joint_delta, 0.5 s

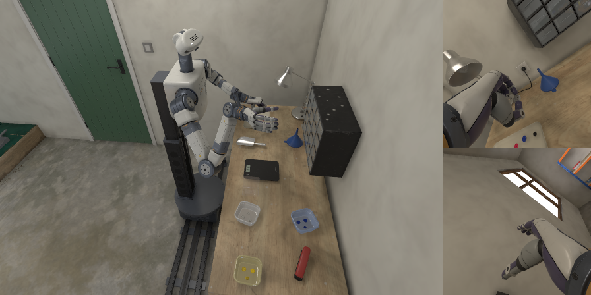R joints 31 34 4 136 -21 -79 116, 523 -417 616, 99 -4 16, -6 -98 16, 96, tips 15 -12 123, 21 106 124, 4 106 125, -13 107 122, -28 104 102. L joints 5 54 -39 133 -18 -60 70, 482 212 192, 51 -2 -86, -86 2 -51, 7, tips 18 -30 107, 18 -61 108, 6 -44 65, -10 -41 58, -21 -41 52. Torso joints 803. Base. Camera 455 -1227 1188, -14 72 -68, 99 15 -5

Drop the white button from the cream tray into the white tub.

R500500500500500501500500 L506492498502480517494493t500498498i501505497m500500500r500500500l501501500
